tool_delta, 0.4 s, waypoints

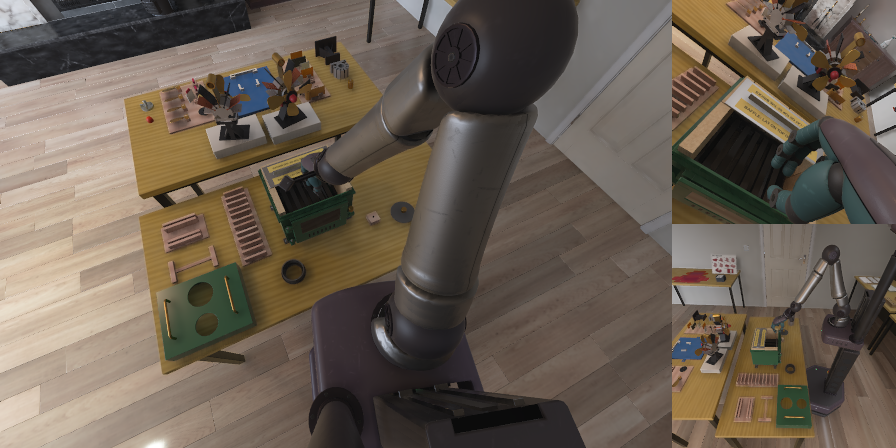R -60 640 459, -1 100 1, -41 -1 91, 17, tips 15 31 124, 24 63 125, 6 63 125, -10 40 66, -21 39 60. Base. Camera 933, 0 88 47, 100 0 0

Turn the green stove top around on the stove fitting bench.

R500499544500500500499t500500500i500500500m500500500r500500500l500500499 B500500500
